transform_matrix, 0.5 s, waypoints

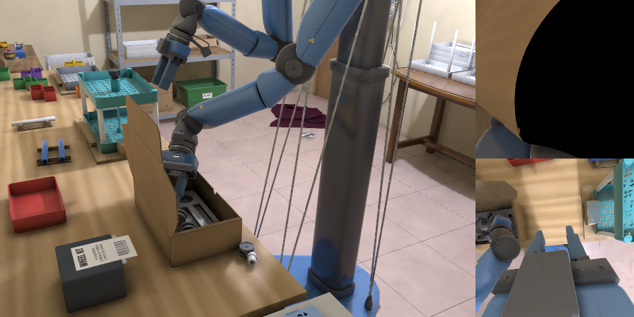R 414 -222 273, 46 0 -89, 0 -100 0, 43. L 515 54 60, 53 56 -63, -73 69 0, 33. Base. Camera 856 961 617, -46 -78 -42, -87 50 2
right matrix: 0.890 -0.004 0.456 0.414 -0.004 -1.000 0.000 -0.222 0.456 -0.002 -0.890 0.273; gripper: 0.043
left matrix: -0.432 -0.727 0.533 0.515 -0.460 0.686 0.564 0.054 -0.776 -0.002 -0.631 0.060; gripper: 0.033
base: 0.000 0.000 0.000

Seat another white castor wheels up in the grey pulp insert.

right matrix: 0.891 -0.004 0.455 0.415 -0.004 -1.000 0.000 -0.221 0.455 -0.002 -0.891 0.273
left matrix: -0.439 -0.727 0.528 0.509 -0.462 0.687 0.561 0.060 -0.771 0.002 -0.637 0.048; gripper: 0.023
